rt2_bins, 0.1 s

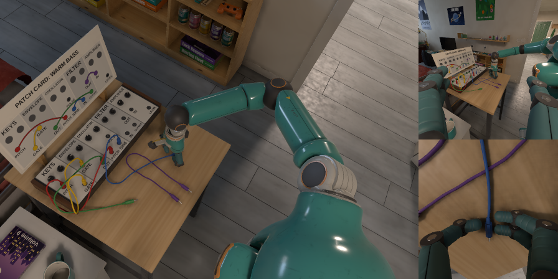R 425 -342 6, 0 0 -100, 72 -69 0, 18, tips 0 -18 130, 12 17 131, -12 17 130. L 326 207 350, 28 -96 -7, -96 -28 -2, 126, tips 0 75 145, 12 -74 147, -12 -74 147. Base. Camera 286 175 1071, 3 -51 -86, -93 -33 15

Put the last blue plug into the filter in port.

0 128 128 127 128 128 128 218 128 128 128 128 128 128 128 128 128 128 128 128 128 128 128 0 128 128 128 128 128 128 128 128 128 128 128 128
